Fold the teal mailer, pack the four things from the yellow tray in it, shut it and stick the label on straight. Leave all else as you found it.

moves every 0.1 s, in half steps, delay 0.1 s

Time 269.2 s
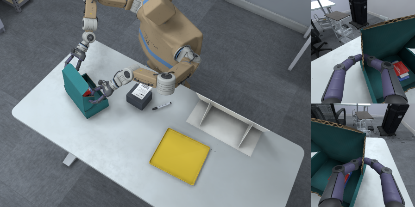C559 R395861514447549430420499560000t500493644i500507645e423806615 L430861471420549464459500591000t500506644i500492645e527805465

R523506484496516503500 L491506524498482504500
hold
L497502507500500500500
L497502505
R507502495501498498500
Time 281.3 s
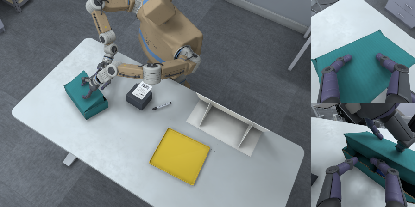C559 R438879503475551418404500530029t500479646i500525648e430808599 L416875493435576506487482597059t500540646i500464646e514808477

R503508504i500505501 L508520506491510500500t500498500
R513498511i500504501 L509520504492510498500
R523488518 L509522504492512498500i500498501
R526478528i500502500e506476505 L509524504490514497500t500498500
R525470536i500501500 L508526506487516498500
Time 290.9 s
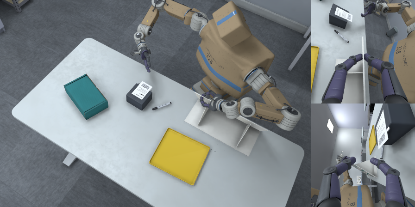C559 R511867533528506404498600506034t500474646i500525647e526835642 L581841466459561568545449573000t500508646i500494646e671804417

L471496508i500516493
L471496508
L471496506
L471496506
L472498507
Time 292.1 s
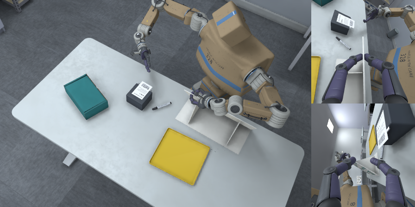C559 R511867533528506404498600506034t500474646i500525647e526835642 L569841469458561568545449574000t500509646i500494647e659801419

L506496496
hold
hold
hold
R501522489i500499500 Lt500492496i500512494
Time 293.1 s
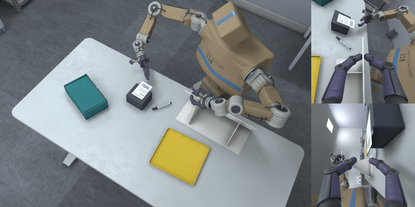C559 R509882524529505404499600505027t500477645i500521646e520844629 L570840468458561567545449574004t500511646i500491647e660801419

R491514445t500503501i500498501 L510488489t500512500i500485499
R494502457t500504500i500496500 L518478477i500489499
R499496475t500504500i500497501 L525466467i500496500
Rt500505500i500496500 L528458460
Ri500496500 L531456455
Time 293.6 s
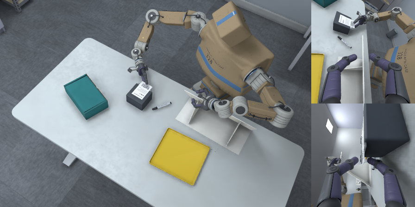C559 R507885514528505404499600505018t500482646i500517647e517847621 L574834462458561568545449574030t500523646i500477646e665800419

R502498501t500504500i500495500 L531456455
Rt500505500i500496500 L525462461
Rt500505500i500496500 L521470470
Rt500505500i500495500 L511482486
Rt500505500
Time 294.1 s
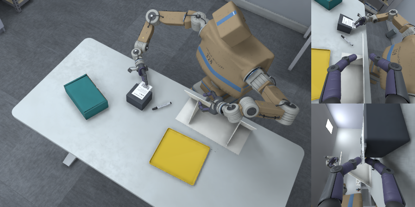C559 R507885514528505404499600505006t500489646i500512646e517847621 L579826452458561568545449573030t500523646i500477647e668797420

Rt500505500i500495500 L502498501
R501494503t500505500i500495500
R501476503t500502499i500498499
R502456501t500505497i500492496
R502436501t500508495i500486492
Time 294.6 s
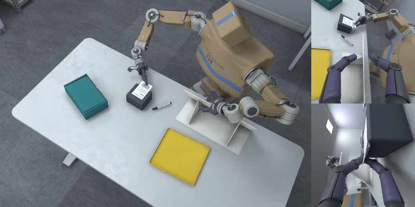C559 R507880514528505404499600505000t500494646i500508647e517845623 L579826452458561568545449573030t500523646i500477647e668796421

R503426504t500509496i500484492
R502426501t500509496
R502438501e499466506
R502462501e498478499
R502484501e499496497
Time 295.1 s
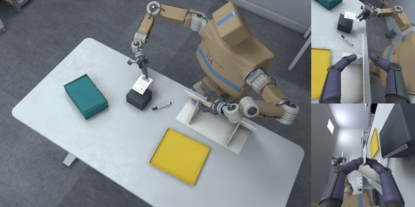C559 R507865514528505404499600505000t500495645i500507646e518837627 L580826452458561568545449573030t500523646i500477647e668797421

hold
hold
hold
hold
R503496499
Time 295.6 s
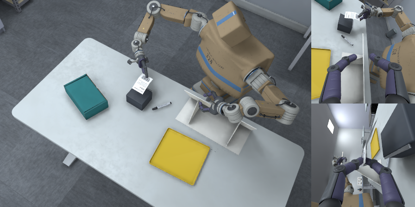C559 R507865514528505404499600505000t500495645i500507646e518836627 L579826452458561568545449573030t500523646i500477647e668796421

L501498503
hold
hold
hold
B501498500
B504492500
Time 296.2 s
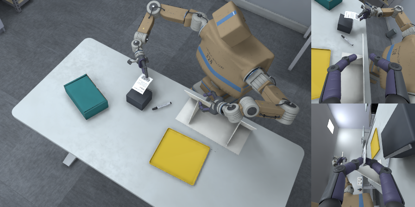C559 R507865514528505404499600505000t500495645i500507646e517836627 L579826452458561568545449573030t500523646i500477647e668797421

L501498503 B508484500
B512475500
B516467500
B520459500
R501498503 B524453500
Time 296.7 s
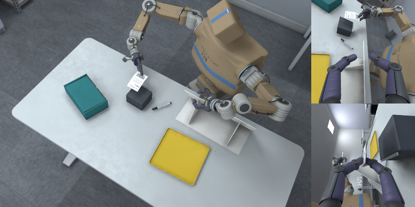C559 R496864521528505404499600505000t500495645i500507646e503836635 L568826459458561568545449573030t500523646i500477647e654797429

B526448500
B528444500
B530441500
B531438500
B531437499
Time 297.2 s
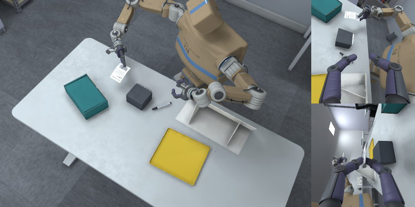C559 R467864537528505404499600505000t500495645i500507646e474836651 L539826475458561568545449573030t500523646i500477647e624797445

B532436499
B530439500
B529442500
B527447500
B523453500
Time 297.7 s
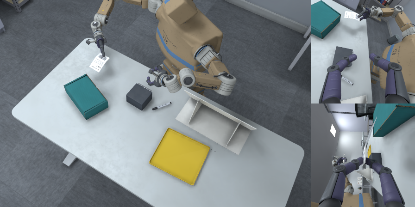C559 R435865555528505404499600505000t500495645i500507646e443836669 L506826493458561568545449574030t500523646i500477647e593797462

B520458500
B517465500
B513475500
B509483500
B505490500
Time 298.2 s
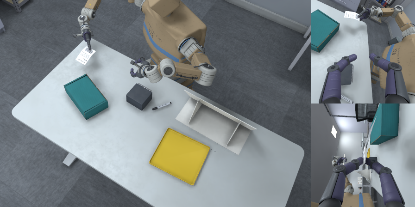C559 R417865565528505404499600505000t500495645i500507646e426836678 L488826503459561568545449573030t500523646i500477647e577797471

hold
hold
hold
hold
R502498496 L496500498500498500500i500501500
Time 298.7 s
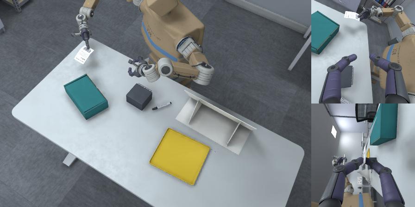C559 R415864566528505404499600505000t500495645i500507646e426836678 L487826504458561568545449573030t500523646i500477647e576797472

R507496472500504500500 L478514490502488496500t500498500i500503499
R513496442501510498500 L455530478505476494500t500495499i500509498
R515496418503514499500 L436542467506468492500t500499500i500503500
R517496406503516499500 L425550462507462490500t500495499i500508498
R518494402503516499500 L422552460507460490500t500501501i500497501
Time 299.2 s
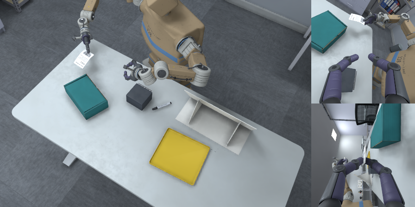C559 R417864554523506403500600506000t500495645i500507646e423837671 L478832499452561563531445577021t500520645i500482645e571799471

R517496400503516499500 L421552462507458490500
R517494400501516498500e492504410 L421552462507458490500
R519494400501518498500 L421552462505458489500
R519494400503518499500 L421550462505458489500
R518496402503516499500 L420550464507458490500
